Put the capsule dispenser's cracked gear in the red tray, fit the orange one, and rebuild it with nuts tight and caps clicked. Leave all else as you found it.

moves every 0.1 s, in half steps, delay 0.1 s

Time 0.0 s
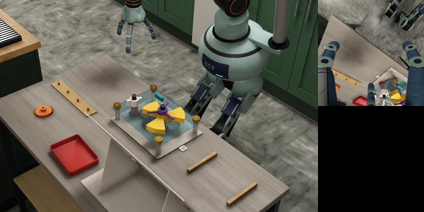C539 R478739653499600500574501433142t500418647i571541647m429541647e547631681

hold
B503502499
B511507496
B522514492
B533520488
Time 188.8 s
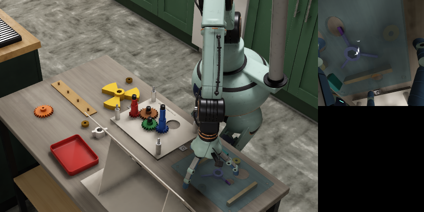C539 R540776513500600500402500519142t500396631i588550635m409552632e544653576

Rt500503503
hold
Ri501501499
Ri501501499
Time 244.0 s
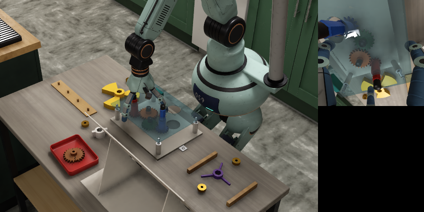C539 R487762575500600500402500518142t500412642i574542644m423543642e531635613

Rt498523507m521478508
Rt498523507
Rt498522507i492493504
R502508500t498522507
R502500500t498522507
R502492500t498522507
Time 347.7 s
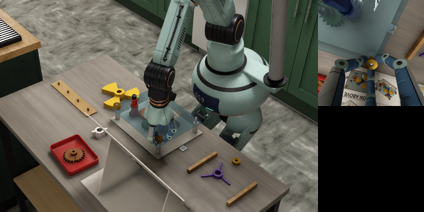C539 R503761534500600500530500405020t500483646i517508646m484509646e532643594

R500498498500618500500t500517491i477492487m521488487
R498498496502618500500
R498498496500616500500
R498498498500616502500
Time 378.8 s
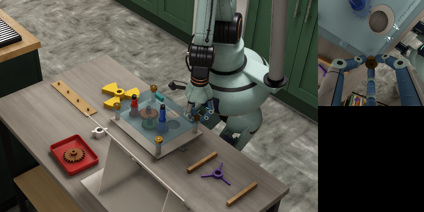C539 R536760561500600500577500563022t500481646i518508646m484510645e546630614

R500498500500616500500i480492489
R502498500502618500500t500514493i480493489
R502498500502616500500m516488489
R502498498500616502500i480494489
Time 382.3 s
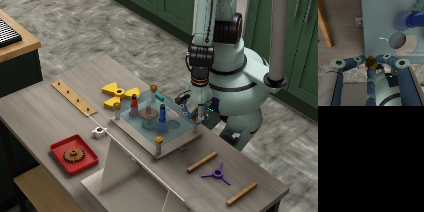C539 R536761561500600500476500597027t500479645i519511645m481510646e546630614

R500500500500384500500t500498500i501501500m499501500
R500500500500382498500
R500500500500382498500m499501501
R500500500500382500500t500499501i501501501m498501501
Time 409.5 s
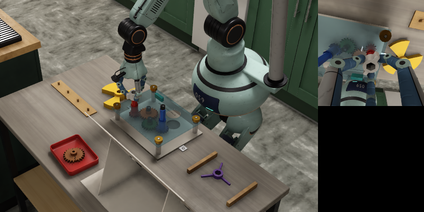C539 R481754583500600500465500594029t500477646i520511646m481511646e533632618

hold
hold
hold
R500506500
R500514500
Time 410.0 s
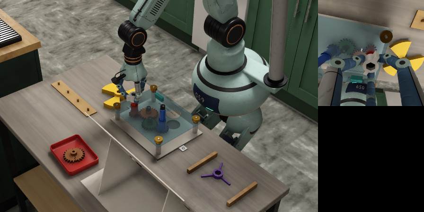C539 R481755583500600500465500594029t500477646i520511646m481511646e533632618

R500516500
R500516500
R500516500
R500514500
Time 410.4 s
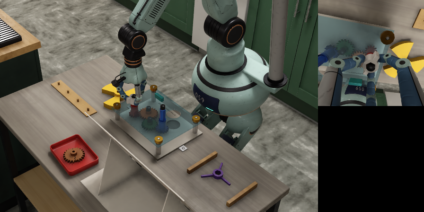C539 R481758583500600500465500594029t500477646i520511646m481511646e531633616

R500508500
hold
Rm509492495
hold
Rt500508497i493494497m507494497
Rt500503499i497498499m502498499
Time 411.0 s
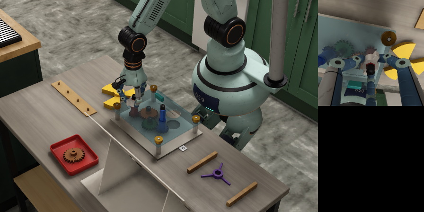C539 R481760583500600500465500594029t500477646i520511646m481511646e530634616

Rt500499500i501501500m499501500
Rt500497500i503501500m497502500
Rt500495500i505502500m496502500
Rt500491500i508504500m491505500
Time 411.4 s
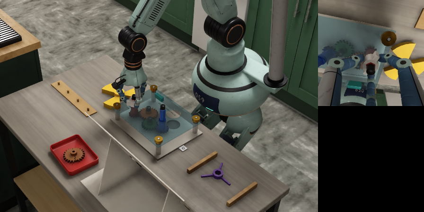C539 R481760583500600500465500594034t500474646i522512646m479512646e530634616

Rt500494500i506504500m493504500
hold
hold
Ri500501501
hold
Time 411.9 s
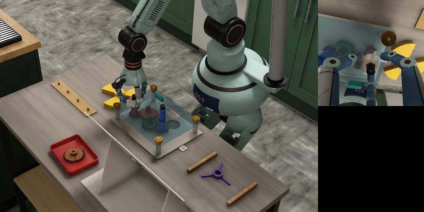C539 R481760583500600500465500594050t500468646i529516647m471516646e530634616

Rm500500501
hold
R500498500
R500484500
R500466500t500498501i501501500m499501500
R500452500
R500444500500498500500
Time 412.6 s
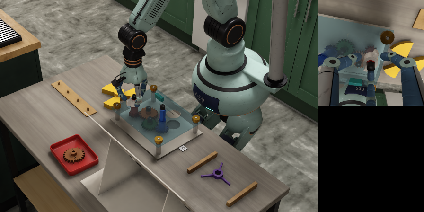C539 R481757583500600500465500594050t500467646i528516647m471516647e532633617

R495444510500490500500
R488450523500482500500
R477482542500478500500
R465518562502478500500
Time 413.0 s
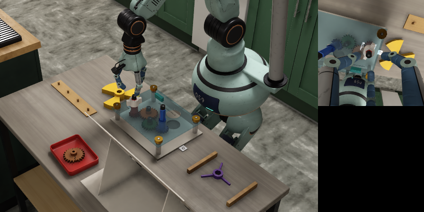C539 R480745585499600499458500591052t500466647i529517647m470517647e539629622

R458544575502478498500
R458552579500478500500
R460556577500480500500
R465558572500482500500
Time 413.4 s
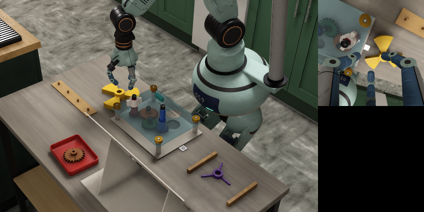C539 R471752601500600500443500582053t500466647i529517647m470517647e532631622

R475552546502488502500
R488542521502494502500
R498524506
hold
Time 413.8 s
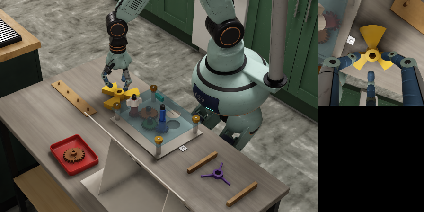C539 R466763612500600500436500577053t500466647i529517647m470517647e522636622

hold
hold
R498512500
R496524500
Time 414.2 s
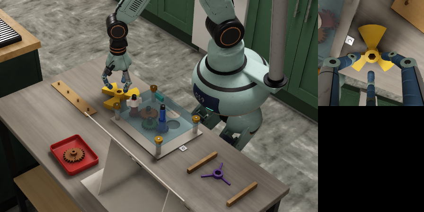C539 R466765612500600500436500577053t500466647i529517647m470517647e522636622

R496530500
R498530500
R500526500
R502522500
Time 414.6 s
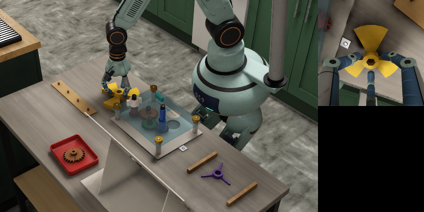C539 R465771612500600500436500577053t500466647i529517647m470517647e517639621

R500514500
hold
R500500500
Rt500507500i494496500m506496500
Rt500513500i489493500m511493500
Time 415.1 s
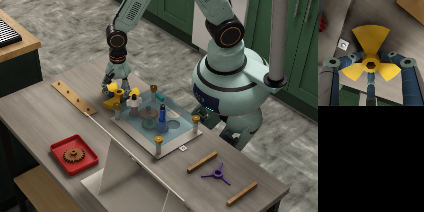C539 R465773612500600500436500577052t500466647i529517647m470517647e515640620

Rt500513500i489493500m511493500
Rt500504498i495497498m505497498
Rt500505497i493496496m507496496
Rt500509495i488493493m511494493
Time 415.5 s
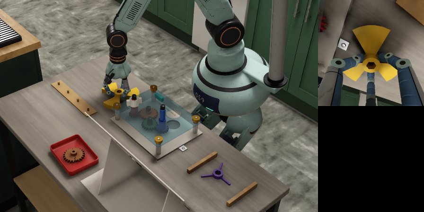C539 R465773612500600500436500577036t500474647i523513647m477513647e515640620

Rt500510496m512494494
Ri488493495
Rt500510496
Ri488492494m512493495
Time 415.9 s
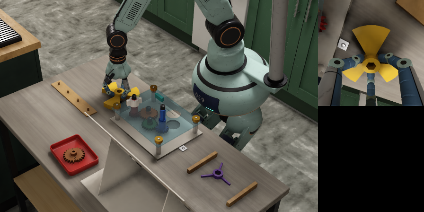C539 R465773612500600500436500577034t500475646i522513646m478512646e515640620

hold
R500496500
R500480500
R502460498
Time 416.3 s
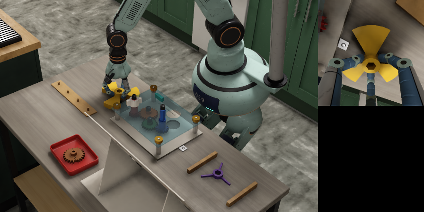C539 R465773612500600500436500577034t500475646i522513646m478512646e516640620

R509434491
R515412481
R528406468
R540414453500498498500
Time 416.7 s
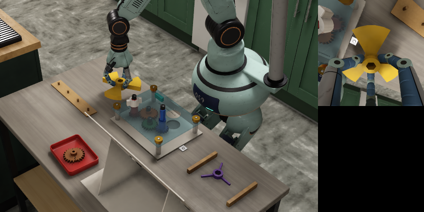C539 R468757609499600500436499577034t500475646i522513646m478512646e526634623

R551430440
R557446430
R564458424
R568466421
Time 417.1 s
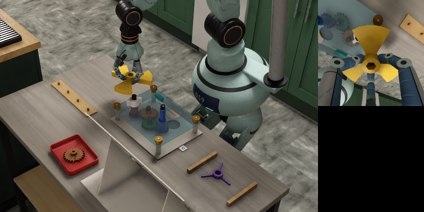C539 R481741593500600500435499576034t500475646i522513646m478512646e543627625

R568470421500498500500
R568472419
R566472419
R566476421
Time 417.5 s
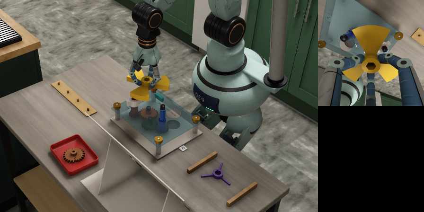C539 R494736577499600501435499576034t500475646i522513646m478512646e548626627

R557496432
R544518447498498498500
R526532468
R511538487
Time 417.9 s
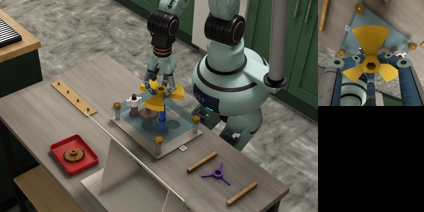C539 R506736564500600500434499575034t500475646i522513646m478512646e547627625

R502524496
hold
R500500500
hold
R500502500
